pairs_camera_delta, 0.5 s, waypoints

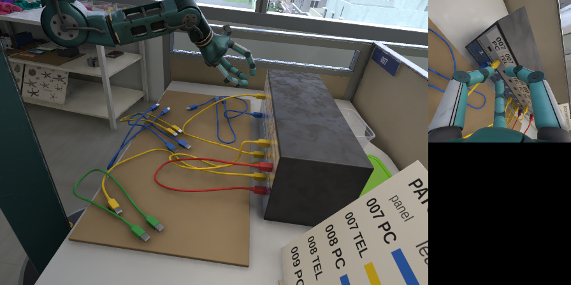R 92 -192 774, 76 58 29, 22 19 -96, 24, tips 0 -20 153, 18 10 152, -18 10 152. Base. Camera 442, 7 -82 -57

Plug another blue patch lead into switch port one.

position x=+4 y=-45 z=-31 rotation rx=-0.1 ry=+0.1 rz=+0.0 grip=+1 thumb thumb_x=+0 thumb_y=+0 thumb_z=+0 index index_x=+0 index_y=+0 index_z=+0 middle middle_x=+0 middle_y=+0 middle_z=+0
